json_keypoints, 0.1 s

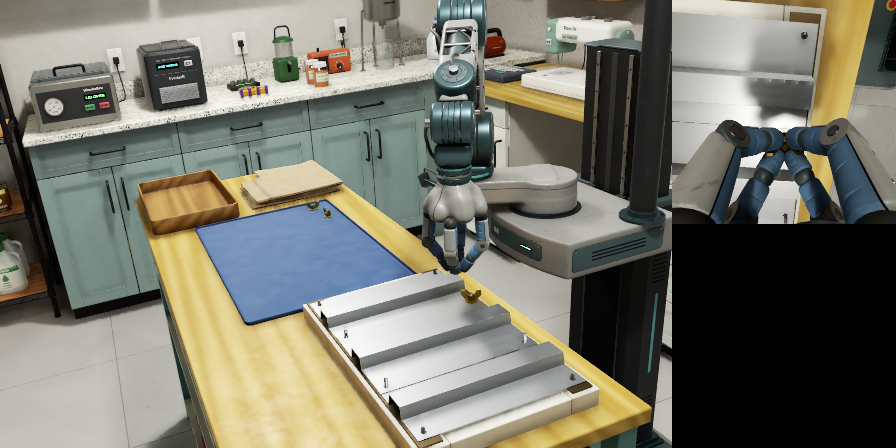R 397 191 111, 0 -1 -100, -76 65 0, 8, tips 0 -14 157, 15 0 157, 0 13 158, -12 0 157. Base. Camera 953 1156 650, -30 -88 -37, -93 36 -9
{"arm": {"points": [397.4, 191.7, 230.6, 407.8, 181.7, 110.6, 386.6, 199.7, 110.5], "thumb": [0.0, -13.6, 157.2], "index": [15.2, 0.0, 156.8], "middle": [0.0, 13.2, 157.6], "ring": [-12.3, 0.0, 157.1]}, "base": [0.0, 0.0, 0.000]}

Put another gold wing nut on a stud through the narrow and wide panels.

{"arm": {"points": [392.6, 236.5, 230.5, 400.8, 231.3, 110.5, 383.6, 241.6, 110.5], "thumb": [0.0, -5.8, 153.3], "index": [5.1, -2.0, 151.8], "middle": [-1.0, 0.2, 150.6], "ring": [-1.5, -2.0, 150.9]}}
